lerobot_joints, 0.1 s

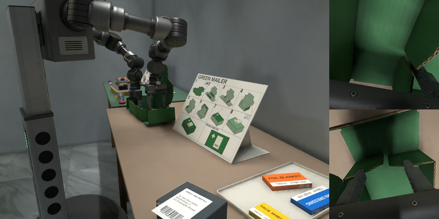R joints 79 22 -109 103 -69 -15 90, 448 -157 864, 0 0 -100, -99 17 0, 68. L joints 76 13 -119 87 -56 -11 -26, 470 117 794, -1 -4 -100, -17 -98 4, 110. Torso joints 827. Base. Camera -248 -1273 1200, 54 80 -26, 83 -56 -2
{"right_j1.pos": 78.9, "right_j2.pos": 22.1, "right_j3.pos": -109.2, "right_j4.pos": 103.0, "right_j5.pos": -69.0, "right_j6.pos": -15.2, "right_j7.pos": 89.6, "right_grip.pos": 62, "left_j1.pos": 75.8, "left_j2.pos": 12.8, "left_j3.pos": -118.7, "left_j4.pos": 86.6, "left_j5.pos": -55.6, "left_j6.pos": -11.0, "left_j7.pos": -26.2, "left_grip.pos": 100, "t1.pos": 827.5, "forward.pos": 0.0, "left.pos": 0.0, "turn_left.pos": 0.0}

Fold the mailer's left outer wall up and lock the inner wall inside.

{"right_j1.pos": 78.0, "right_j2.pos": 22.0, "right_j3.pos": -109.7, "right_j4.pos": 101.7, "right_j5.pos": -68.1, "right_j6.pos": -15.2, "right_j7.pos": 88.2, "right_grip.pos": 63, "left_j1.pos": 76.5, "left_j2.pos": 15.4, "left_j3.pos": -117.3, "left_j4.pos": 88.7, "left_j5.pos": -53.6, "left_j6.pos": -9.4, "left_j7.pos": -28.1, "left_grip.pos": 100, "t1.pos": 826.6, "forward.pos": 0.0, "left.pos": 0.0, "turn_left.pos": 0.0}
